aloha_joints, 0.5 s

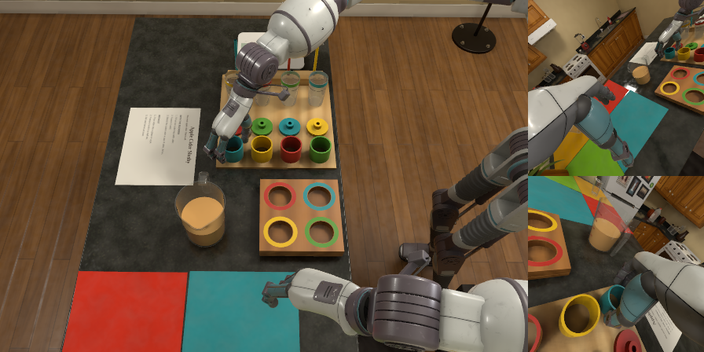R joints 95 13 -100 65 92 -42 0, 834 134 52, 1 0 -100, 62 78 1, 70, tips 22 13 154, 30 103 155, 6 104 155. L joints -4 100 18 89 111 -61 -18, 598 639 297, 0 -1 -100, -95 32 0, 119, tips 21 14 152, 30 -130 154, 6 -130 154. Torso joints 566. Base. Camera 660 901 1125, 6 -54 -84, -99 -12 1
[-0.064, 1.743, 0.313, 1.562, 1.935, -1.072, -0.314, 1.00, 0.021, 0.014, 0.152, 0.030, -0.130, 0.154, 0.006, -0.130, 0.154, 1.658, 0.235, -1.739, 1.132, 1.610, -0.741, -0.006, 0.59, 0.022, 0.013, 0.154, 0.030, 0.103, 0.155, 0.006, 0.104, 0.155, 0.566, 0.000, 0.000, 0.000]

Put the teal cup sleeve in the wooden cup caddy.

[-0.065, 1.744, 0.313, 1.561, 1.936, -1.071, -0.315, 1.00, 0.021, 0.014, 0.152, 0.030, -0.130, 0.154, 0.006, -0.130, 0.154, 1.656, 0.235, -1.739, 1.132, 1.609, -0.739, -0.006, 0.52, 0.022, 0.018, 0.154, 0.030, 0.097, 0.155, 0.006, 0.097, 0.155, 0.566, 0.000, 0.000, 0.000]
